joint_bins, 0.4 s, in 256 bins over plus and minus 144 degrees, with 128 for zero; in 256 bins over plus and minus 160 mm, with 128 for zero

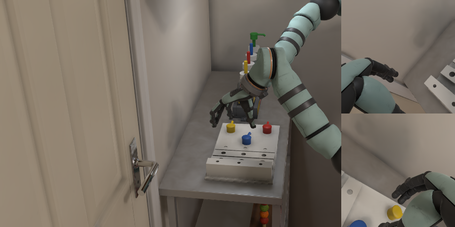R joints 89 11 -99 68 73 -77 124, 543 62 88, 4 0 -100, 99 -15 4, 42, tips 13 12 105, 20 66 105, 6 67 105. L joints 28 27 2 115 66 -128 65, 490 294 190, 0 0 -100, -100 -9 0, 81, tips 13 10 103, 18 -89 104, 3 -89 105. Torso joints 337. Base. Camera 121 1466 828, 38 -81 -44, -92 -39 -7

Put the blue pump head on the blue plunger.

127 128 127 131 123 131 126 132 128 128 128 128 128 128 128 128 128 128 128 128 128 128 128 128 255 128 128 128 128 128 128 128 128 128 128 128 128 128
